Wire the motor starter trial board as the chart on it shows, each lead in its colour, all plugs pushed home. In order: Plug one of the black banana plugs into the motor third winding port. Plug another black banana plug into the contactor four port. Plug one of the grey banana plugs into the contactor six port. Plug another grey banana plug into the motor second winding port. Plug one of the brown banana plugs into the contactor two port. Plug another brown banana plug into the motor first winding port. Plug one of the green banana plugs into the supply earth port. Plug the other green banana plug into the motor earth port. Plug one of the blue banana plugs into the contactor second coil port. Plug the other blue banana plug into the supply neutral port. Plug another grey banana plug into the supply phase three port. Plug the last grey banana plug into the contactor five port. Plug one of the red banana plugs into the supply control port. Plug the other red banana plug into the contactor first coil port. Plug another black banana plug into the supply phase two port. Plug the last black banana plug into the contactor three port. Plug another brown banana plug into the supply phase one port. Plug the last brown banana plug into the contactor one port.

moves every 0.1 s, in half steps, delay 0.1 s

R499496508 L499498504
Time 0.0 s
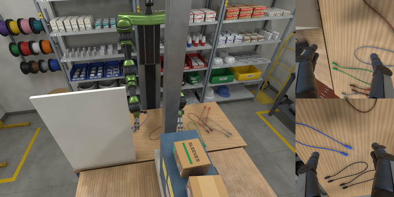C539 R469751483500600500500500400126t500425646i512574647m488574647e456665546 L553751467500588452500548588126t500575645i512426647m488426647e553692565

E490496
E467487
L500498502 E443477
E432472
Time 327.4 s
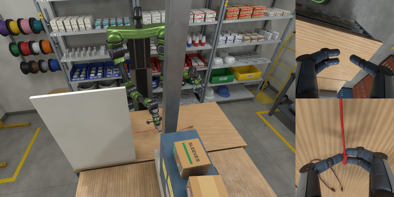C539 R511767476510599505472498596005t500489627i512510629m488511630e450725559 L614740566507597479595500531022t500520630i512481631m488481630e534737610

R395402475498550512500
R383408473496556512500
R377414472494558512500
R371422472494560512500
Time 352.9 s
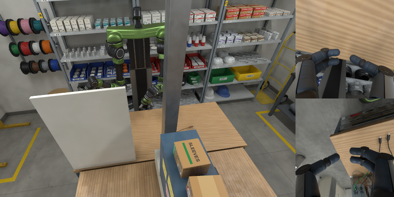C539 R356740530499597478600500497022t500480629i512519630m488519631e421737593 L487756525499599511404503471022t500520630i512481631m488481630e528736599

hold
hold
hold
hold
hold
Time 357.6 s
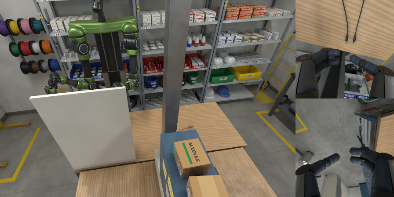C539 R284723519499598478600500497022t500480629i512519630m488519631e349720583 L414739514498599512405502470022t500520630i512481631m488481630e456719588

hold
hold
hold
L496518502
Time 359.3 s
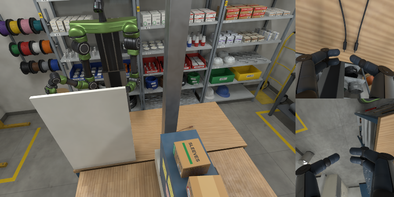C539 R285723519499598478600500497022t500480629i512519630m488519631e349720582 L412761514498599512404502471022t500520630i512481631m488481630e458719593

L504554500
L504566500500502502500
L504566500
L502558500
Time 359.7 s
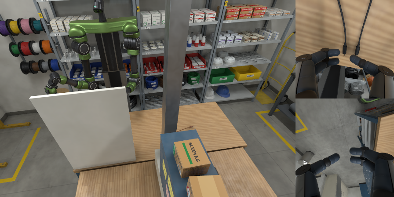C539 R285723519499598478600500497022t500480629i512519630m488519631e349720582 L413768513498599512404502472022t500520630i512481631m488481630e458719593

L502546502500500500500
L502534502
L502522502
L502514502
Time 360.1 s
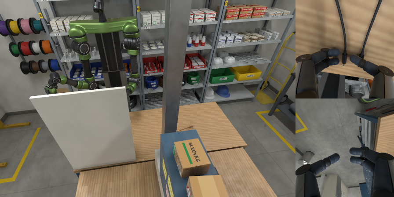C539 R285723519499598478600500497022t500480629i512519630m488519631e349720582 L413777513498599513404502472022t500520630i512481631m488481630e458719593

L502510502
hold
Lt500501501
hold
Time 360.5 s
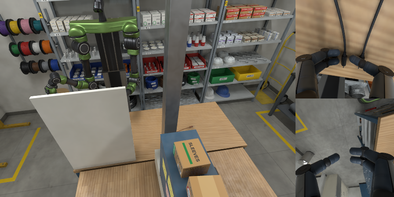C539 R285723519499597478600500497022t500480629i512519630m488519631e349720583 L413778513498599512404501472021t500519628i512481630m488481630e458719593

Lt500502502
hold
Lt500497501i500504500m500505500
L502510504
Lt500497501i500504500m500505500
L504510504t500497501i500504501m500505500
Lt500497501i500504501m500505500
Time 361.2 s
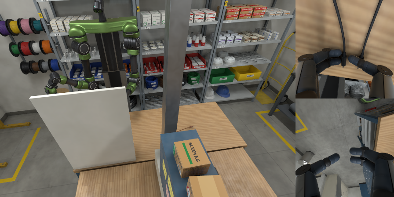C539 R285723519499598478600500497022t500480629i512519630m488519631e349720582 L412778513498599512404501472014t500516628i512485630m488485630e458719593

Lt500497502i500504501m500505500
Lt500502502i500504501m500500501
Li500504501m500499500
Lt500497499i500502499m500504498
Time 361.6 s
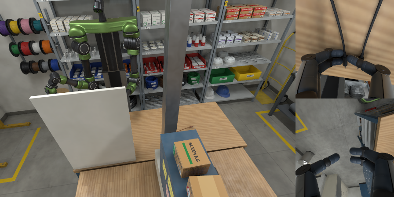C539 R285723519499597478600500497022t500480629i512519630m488519631e349720582 L412778513498599512404501472008t500513628i512489630m488489631e458719593

Lt500492496i500504497m500508496
Lt500488494i500507496m500510495
Lt500490495
hold
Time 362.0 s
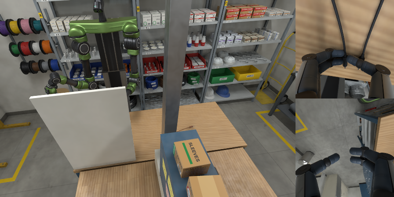C539 R285723519499598478600500497022t500480629i512519630m488519631e349720582 L413779513498599512404501472006t500513627i512490629m488490630e458719593

L502504504
L502496504
L502482504
L504466504500502500500
L504446500494506498500
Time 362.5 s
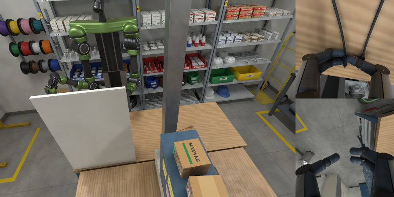C539 R285723519499598478600500497022t500480629i512519630m488519631e349720582 L413778513498599512404502472005t500512627i512490629m488490630e458719593

R502498504 L508434496488514494500
L512434484476530489500
L519442473464546483500
L525452463455560479500
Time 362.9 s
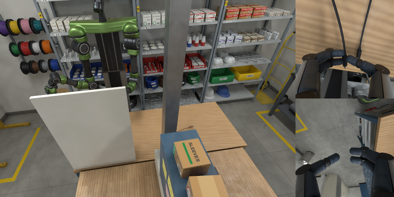C539 R285723519499598478600500497022t500480629i512519630m488519631e349720582 L414768512502600506402503480005t500512627i512490629m488490630e458719594

L531458459449570475500
L533460455447576473500
L535462455447580473500
L535462453449582473500
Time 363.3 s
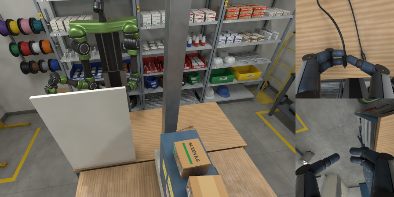C539 R285723519499598478600500497022t500480629i512519630m488519631e349720582 L419761504511596475402515515005t500512627i512490629m488490630e458720595

L537462451453582471500
L537464451455584471500
L537464451459584471500
L537464451461584473500
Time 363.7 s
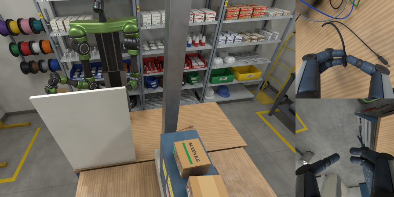C539 R285723519499598478600500497022t500480629i512519630m488519631e349720582 L424754495506583445423539550005t500512627i512490629m488490630e459720597

L537464451463582473500
L537464451465582473500
L539464451467582473500
L539464451469582475500
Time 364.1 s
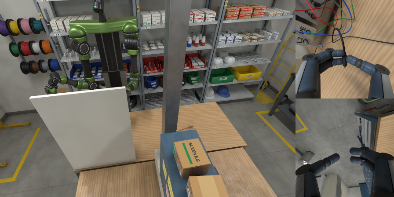C539 R285723519499598478600500497022t500480629i512519630m488519631e349720582 L430748486487570430461561568005t500512627i512490629m488490630e459720595

L539464449471582475500
L537462449471582475500
L539462447473584473500
L539460447475586471500
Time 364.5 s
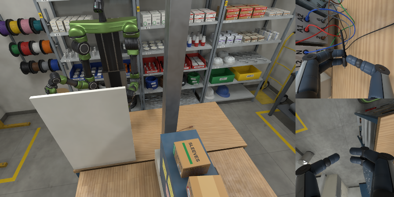C539 R285723519499598478600500497022t500480629i512519630m488519631e349720583 L436742477462561431504576565005t500512627i512490629m488490630e460719587

L539460445479586471500
L539458443481588470500
L538458441485590470500
L538460439487588470500
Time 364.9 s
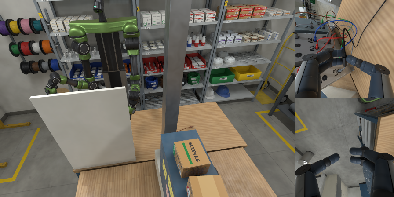C539 R285723519499598478600500497022t500480629i512519630m488519631e349720583 L442735467440561448544579542005t500512627i512490629m488490630e462715571

L536464437489580472500
L530474435493562478500
L524484433496542486500
L518496436498522492500
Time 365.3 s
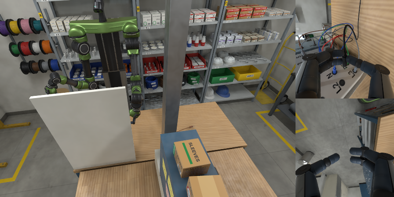C539 R285723519499598478600500497022t500480629i512519630m488519631e349720583 L447730457431568474568572510005t500512627i512490629m488490630e465706551

L512504438
L509506450
L507504464
L505502480
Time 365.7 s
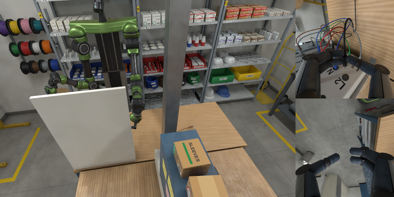C539 R285723519499598478600500497022t500480629i512519630m488519631e349720583 L450730446431570481571570502005t500512627i512490629m488490630e467698540

hold
hold
hold
hold
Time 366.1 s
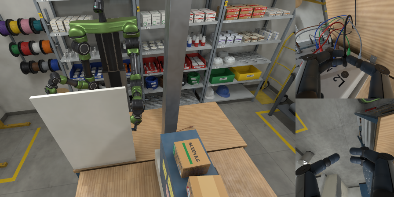C539 R285723519499598478600500497022t500480629i512519630m488519631e349720583 L450731443432570480571570502005t500512627i512490629m488490630e467696538

L502498496500502500500
L504498488
L505498480
L505498476
L505498476
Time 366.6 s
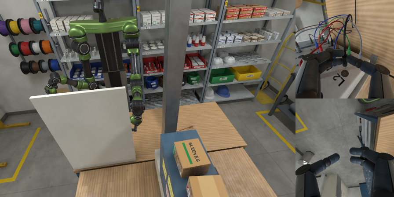C539 R285723519499598478600500497022t500480629i512519630m488519631e349720583 L451731441431570481571570502005t500512627i512490629m488490630e467694536

L503498480
L504498482
L504498486
hold
